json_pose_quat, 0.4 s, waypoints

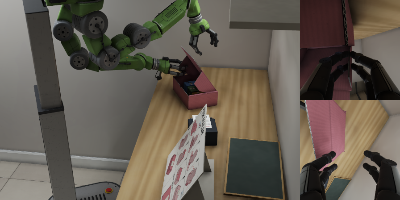R 654 -57 1156, 35 -3 -94, 94 8 34, 70, tips 18 -43 147, 18 43 147, -18 42 147, -18 -43 146. L 609 106 979, 95 -14 -26, 17 98 10, 0, tips 18 6 145, 18 -8 146, -18 -6 145, -18 8 147. Base. Camera -163 -1822 1931, 25 84 -48, 95 -30 -3
{"right": {"position": [0.654, -0.057, 1.156], "rotation": [0.139, 0.671, 0.720, 0.109], "gripper": 0.070, "thumb": [0.018, -0.043, 0.147], "index": [0.018, 0.043, 0.147], "middle": [-0.018, 0.042, 0.147], "ring": [-0.018, -0.043, 0.146]}, "left": {"position": [0.609, 0.106, 0.979], "rotation": [0.607, 0.098, 0.788, -0.014], "gripper": 0.000, "thumb": [0.018, 0.006, 0.145], "index": [0.018, -0.008, 0.146], "middle": [-0.018, -0.006, 0.145], "ring": [-0.018, 0.008, 0.147]}, "base": [0.000, 0.000, 0.000]}

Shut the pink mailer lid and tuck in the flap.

{"right": {"position": [0.654, -0.038, 1.153], "rotation": [0.112, 0.704, 0.693, 0.107], "middle": [-0.018, 0.043, 0.147]}, "left": {"position": [0.609, 0.106, 0.978], "rotation": [0.607, 0.103, 0.788, -0.010], "gripper": 0.001, "thumb": [0.018, 0.001, 0.143], "index": [0.019, 0.014, 0.134], "middle": [-0.018, 0.001, 0.142], "ring": [-0.018, -0.018, 0.132]}}
